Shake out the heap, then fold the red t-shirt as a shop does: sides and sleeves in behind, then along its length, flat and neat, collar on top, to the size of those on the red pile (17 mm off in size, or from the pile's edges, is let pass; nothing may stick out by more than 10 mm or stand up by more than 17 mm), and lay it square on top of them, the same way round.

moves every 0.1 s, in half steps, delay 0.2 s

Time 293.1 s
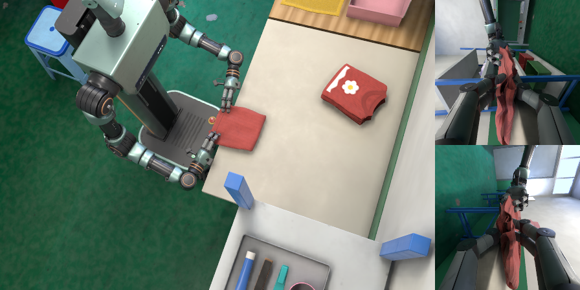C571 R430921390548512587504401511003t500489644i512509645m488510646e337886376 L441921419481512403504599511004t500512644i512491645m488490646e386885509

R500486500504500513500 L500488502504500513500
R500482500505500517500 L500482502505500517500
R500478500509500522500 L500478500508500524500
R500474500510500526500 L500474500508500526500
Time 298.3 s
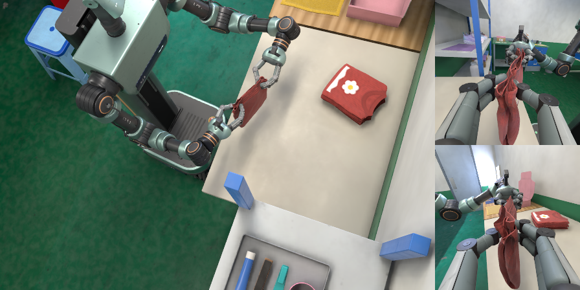C571 R461859396560515578579504439002t500489644i512508645m488510646e362885384 L482859419452516414413497548003t500511644i512492645m488490646e442874501

hold
hold
hold
hold
hold
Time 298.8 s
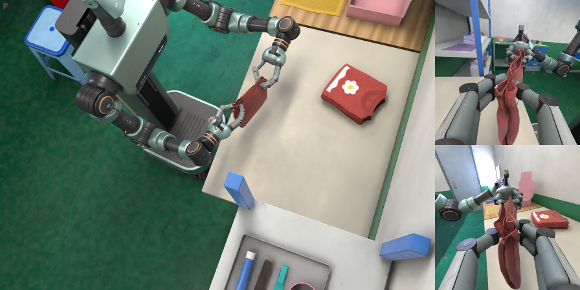C571 R461859396560515578579504439002t500489644i512508645m488510646e362885384 L482859419452516414413497548003t500511644i512492645m488490646e442874501

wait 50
B502502500
B507507501
B515514503
B524522505
B531529506
B537535507
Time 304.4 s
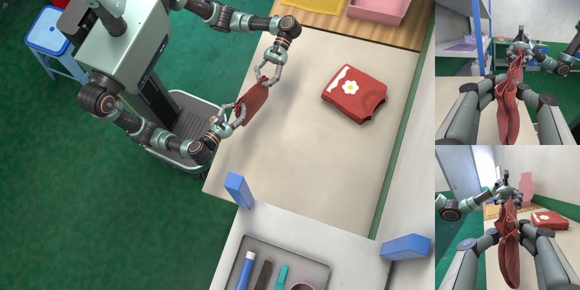C571 R463859397560515579579503439002t500489644i512508645m488510646e366885385 L485858420452517414412497548003t500511644i512492645m488490646e446873503

B542540509
B546544509
B548546509
B550547510
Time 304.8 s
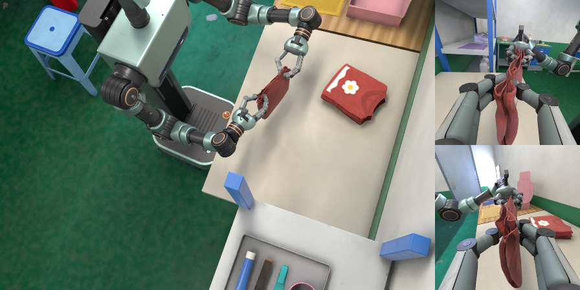C571 R486859406558515580580504441002t500489644i512508645m488510646e388885391 L507859429454516413411497546003t500511644i512492645m488490646e465873511

B548546510
B546544509
B543541509
B538536508
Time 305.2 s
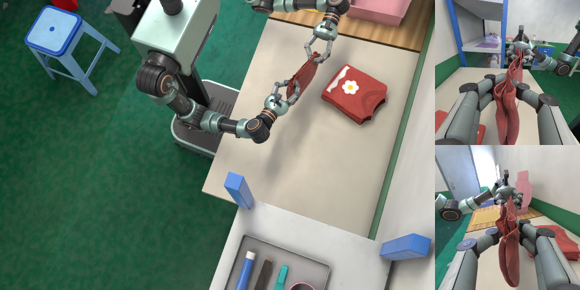C571 R515859418556515581582504443002t500489644i512508645m488510646e417885401 L536859442456516411410497544003t500511644i512492645m488490646e491873522

B532531507
B526525505
B520518504
B512510502
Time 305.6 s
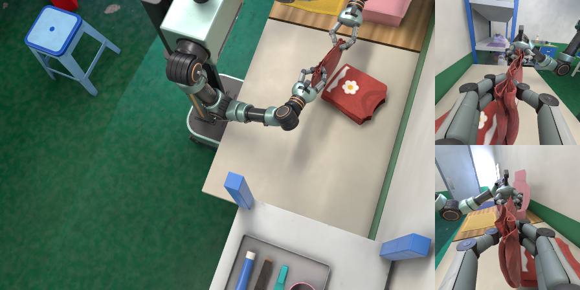C571 R538859429554515583583504445002t500489644i512508645m488510646e440885409 L558859453459516410409497541003t500511644i512492645m488490646e511874532

hold
hold
hold
hold
